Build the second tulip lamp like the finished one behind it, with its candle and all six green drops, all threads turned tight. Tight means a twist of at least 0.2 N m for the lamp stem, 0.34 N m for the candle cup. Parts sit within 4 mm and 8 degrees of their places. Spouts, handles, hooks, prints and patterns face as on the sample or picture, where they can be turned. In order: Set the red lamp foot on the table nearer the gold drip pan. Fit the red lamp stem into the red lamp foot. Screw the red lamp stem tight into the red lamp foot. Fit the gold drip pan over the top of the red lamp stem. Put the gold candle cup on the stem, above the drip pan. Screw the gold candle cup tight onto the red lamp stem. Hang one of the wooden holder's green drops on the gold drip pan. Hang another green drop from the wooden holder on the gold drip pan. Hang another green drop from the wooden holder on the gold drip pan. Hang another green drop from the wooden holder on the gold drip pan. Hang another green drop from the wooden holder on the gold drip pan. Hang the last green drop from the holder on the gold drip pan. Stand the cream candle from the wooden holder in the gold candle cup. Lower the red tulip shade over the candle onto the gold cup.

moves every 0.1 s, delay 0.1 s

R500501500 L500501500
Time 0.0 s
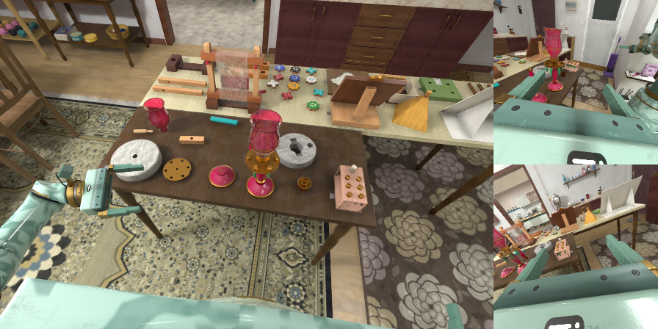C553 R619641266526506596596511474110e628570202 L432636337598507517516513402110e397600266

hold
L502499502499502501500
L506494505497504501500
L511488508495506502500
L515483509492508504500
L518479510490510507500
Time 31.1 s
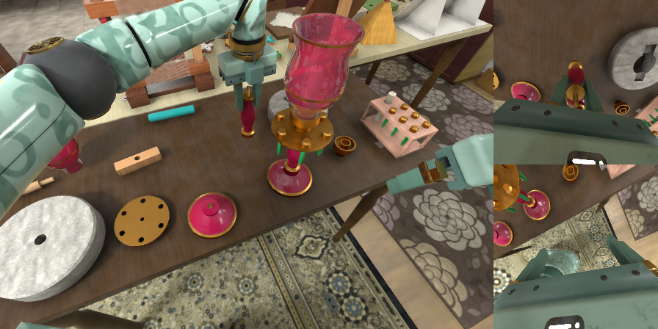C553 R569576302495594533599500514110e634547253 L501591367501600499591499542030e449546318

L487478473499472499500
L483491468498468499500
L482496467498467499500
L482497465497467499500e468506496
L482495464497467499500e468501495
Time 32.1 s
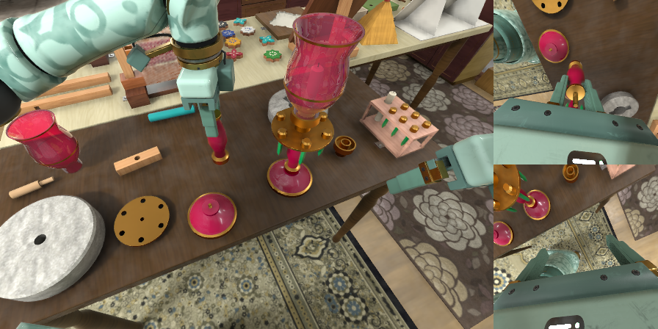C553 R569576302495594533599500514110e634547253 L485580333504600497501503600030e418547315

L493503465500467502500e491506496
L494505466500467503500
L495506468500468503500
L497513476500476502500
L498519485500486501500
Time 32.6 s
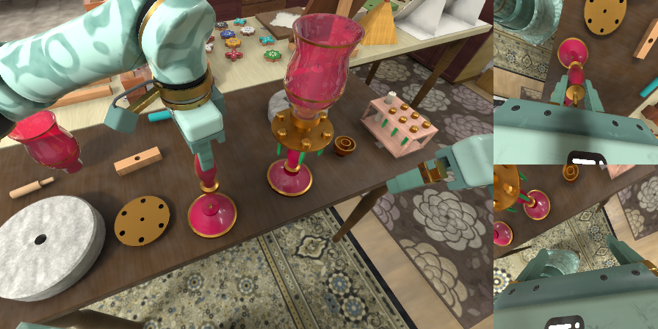C553 R569576302495594533599500514110e634547253 L482582316501600500445501584030e414551313

L498514493500494500500
L499505497
hold
hold
hold
hold
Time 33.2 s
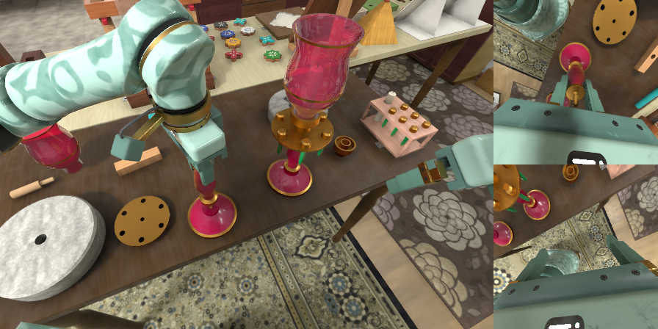C553 R569576302495594533599500514110e634547253 L482587314500600500438500579030e413556311

L500501500
hold
hold
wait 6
L500506498
L499513496
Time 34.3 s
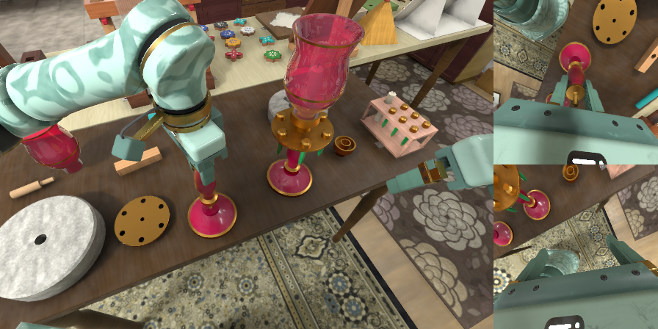C553 R569576302495594533599500514110e634547253 L482587314500600500439500579030e413557311

L499513497501500500500
L499510498
L500509498
L500509499
L500506499
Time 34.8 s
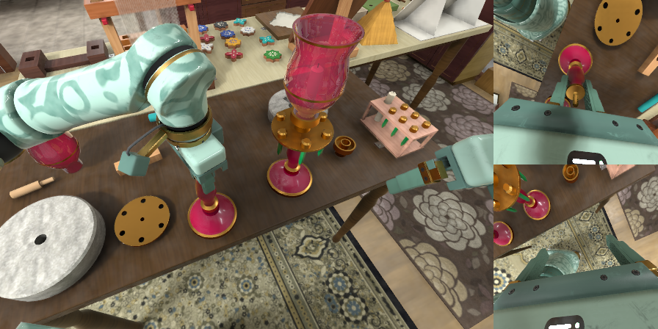C553 R569576302495594533599500514110e634547253 L481593313500600501438499579030e412560310

hold
hold
L499503500500523500500
L499503500500546500500
L500503500500556500500
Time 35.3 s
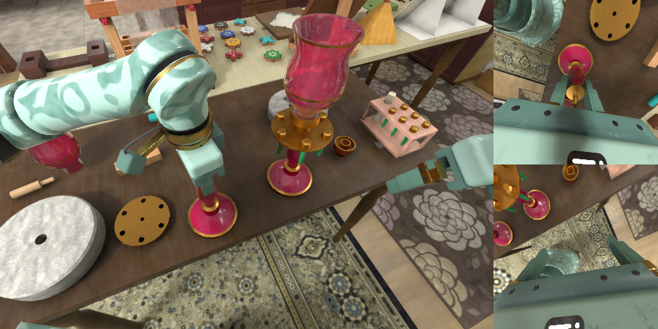C553 R569577302495594533599500514110e634547253 L482594313501600501457499590030e412560310

L500503499500557501500
L500503499500557501500
L500503499501557501500
L499503499501557501500
L499503499501557501500
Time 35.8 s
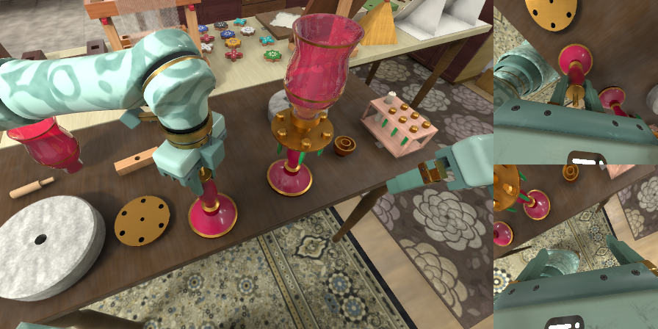C553 R569577302495594533599500514110e634547253 L482594313501600500556499583030e410551311

L499503499501557501500
L499503499501557500500
L499503499501557500500
L499503499501557500500
L499503499501558500500
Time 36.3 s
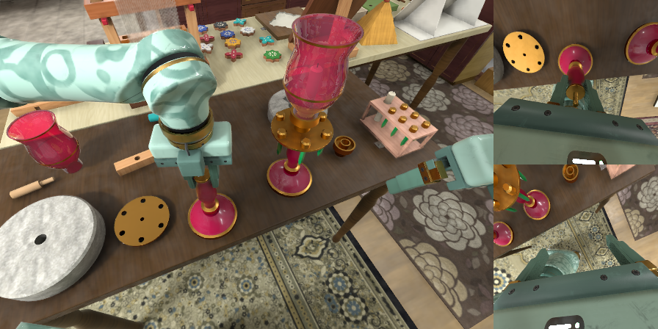C553 R569576302495594533599500514110e634547253 L482594313501600500600499494030e409542312

L499503499501558500500
L499503499501557500500
L499503499501557500500
L499503499501557501500
L499503499501557501500
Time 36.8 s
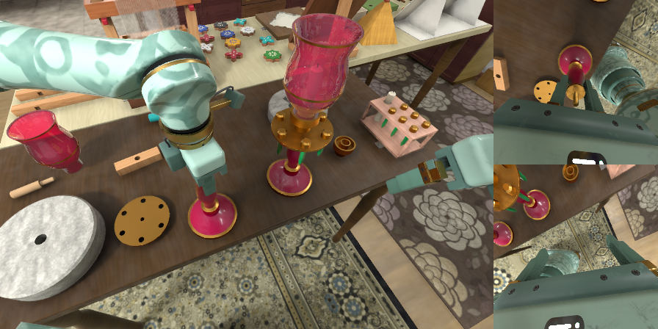C553 R569576302495594533599500514110e634547253 L482594313501600500545500411030e410535312

L499503500501557501500
L499503500501557501500
L499503500501557500500
L499503500502557500500
L499503500502557500500
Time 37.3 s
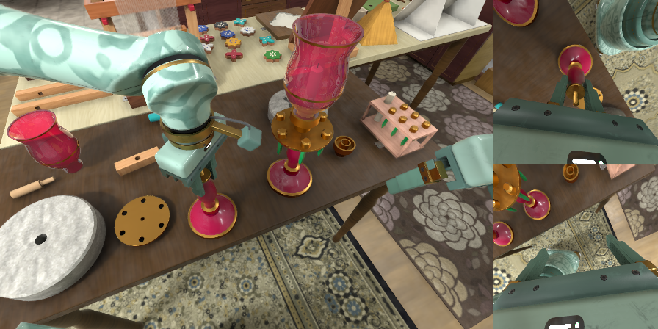C553 R569576302495594533599500514110e634547253 L482594313501600500446500416030e411529312

L499503500502558500500
L500503501502558500500
L500503501501557499500
L500503501501557499500
L500503501501553499500
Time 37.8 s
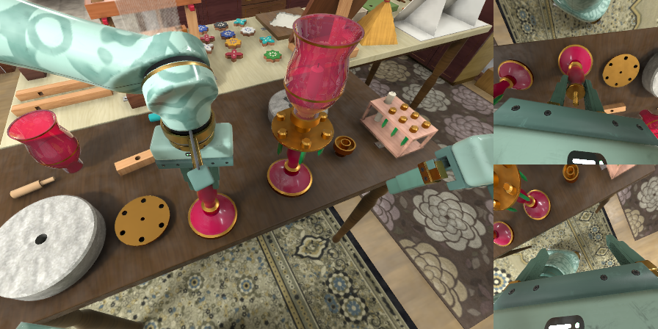C553 R569576302495594533599500514110e634547253 L482594313500600500400500504030e413523311

L501503501501534499500
L501502500501513499500
hold
hold
L501503500500479499516
